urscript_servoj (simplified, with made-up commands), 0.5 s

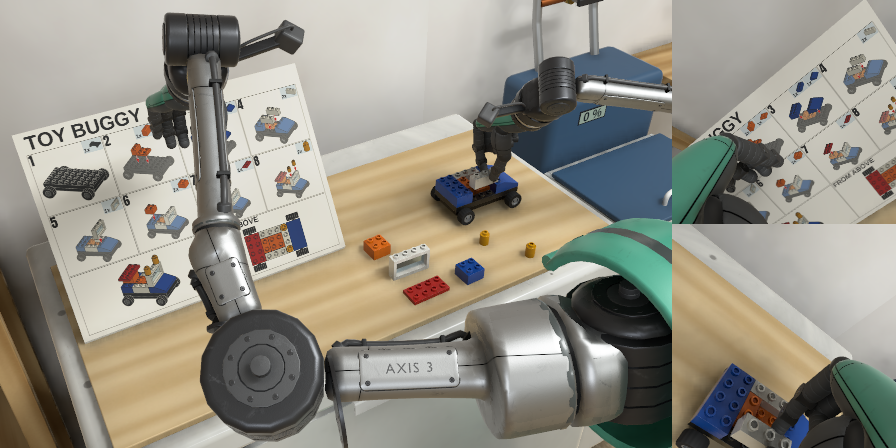R joints 78 33 -71 102 42 -85 64, 565 -68 94, 0 -1 -100, 100 -2 0, 3, tips 17 34 124, 18 58 125, 7 45 62, -10 43 56, -22 42 51. L joints 87 71 -49 93 76 -86 17, 541 407 284, 0 0 -100, -100 0 0, 96, tips 15 12 123, 21 -106 124, 4 -106 125, -13 -107 122, -28 -104 102. Torso joints 243. Base. Camera -209 610 759, 71 -36 -61, -47 -88 -3
right: servoj([1.3678, 0.5836, -1.2474, 1.7774, 0.7386, -1.4819, 1.1173])
right: rq_move(248)
right: set_thumb([0.017, 0.034, 0.124])
right: set_index([0.018, 0.058, 0.125])
right: set_middle([0.007, 0.045, 0.062])
right: set_ring([-0.010, 0.043, 0.056])
right: set_little([-0.022, 0.042, 0.051])
left: servoj([1.5182, 1.2443, -0.8566, 1.6229, 1.3314, -1.5014, 0.2962])
left: rq_move(0)
left: set_thumb([0.015, 0.012, 0.123])
left: set_index([0.021, -0.106, 0.124])
left: set_middle([0.004, -0.106, 0.125])
left: set_ring([-0.013, -0.107, 0.122])
left: set_little([-0.028, -0.104, 0.102])
set_torso([0.243])
set_base([0.000, 0.000, 0.0000])

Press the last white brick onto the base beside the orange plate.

right: servoj([1.3756, 0.5293, -1.2916, 1.7632, 0.6396, -1.5751, 1.2179])
right: rq_move(255)
right: set_thumb([0.021, 0.057, 0.115])
right: set_index([0.020, 0.034, 0.114])
right: set_ring([-0.010, 0.043, 0.055])
right: set_little([-0.022, 0.042, 0.050])
